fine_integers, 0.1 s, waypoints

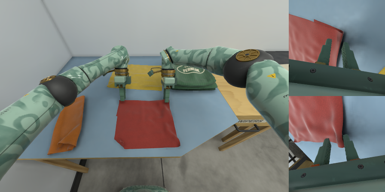R 540 -114 856, -48 -1 -88, 88 -2 -48, 29. L 548 115 855, -48 1 -88, 88 -2 -48, 24. Base. Head 0 49. Camera 180 0 1289, 66 0 -75, 0 -100 0
53958,-11414,85586,-19602,-19360,5085,2853,54807,11455,85466,-19590,-19196,4934,2383,0,0,0,17,8503

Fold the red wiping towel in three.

53994,-11415,86538,-19991,-19759,4497,2260,54920,11534,86461,-19962,-19572,4475,2384,8,-20,3,39,8503
